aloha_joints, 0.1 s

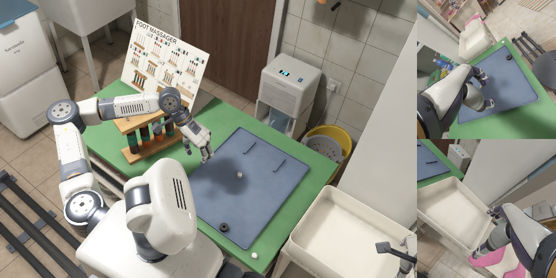R joints -33 70 76 117 86 -97 7, 355 -518 272, 0 0 -100, 100 0 0, 96, tips 15 -12 123, 21 106 124, 4 106 125, -13 107 122, -28 104 102. L joints 94 54 -88 107 118 -66 -44, 471 139 175, 0 1 -100, 6 100 1, 41, tips 16 -19 124, 24 -75 126, 6 -75 125, -10 -40 66, -22 -39 60. Torso joints 672. Base. Camera -203 -269 1186, 57 31 -76, 48 -88 0
[1.637, 0.935, -1.538, 1.871, 2.061, -1.156, -0.765, 0.42, 0.016, -0.019, 0.124, 0.024, -0.075, 0.126, 0.006, -0.075, 0.125, -0.010, -0.040, 0.066, -0.022, -0.039, 0.060, -0.574, 1.214, 1.321, 2.035, 1.499, -1.696, 0.117, 1.00, 0.015, -0.012, 0.123, 0.021, 0.106, 0.124, 0.004, 0.106, 0.125, -0.013, 0.107, 0.122, -0.028, 0.104, 0.102, 0.672, 0.000, 0.000, 0.000]

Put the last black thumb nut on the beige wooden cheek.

[1.603, 0.881, -1.578, 1.993, 1.950, -1.027, -0.608, 0.42, 0.015, -0.019, 0.124, 0.024, -0.075, 0.126, 0.006, -0.075, 0.126, -0.010, -0.040, 0.066, -0.021, -0.039, 0.059, -0.575, 1.213, 1.320, 2.035, 1.498, -1.695, 0.117, 1.00, 0.015, -0.012, 0.123, 0.021, 0.106, 0.124, 0.004, 0.106, 0.125, -0.013, 0.107, 0.122, -0.028, 0.104, 0.102, 0.672, 0.000, 0.000, 0.000]
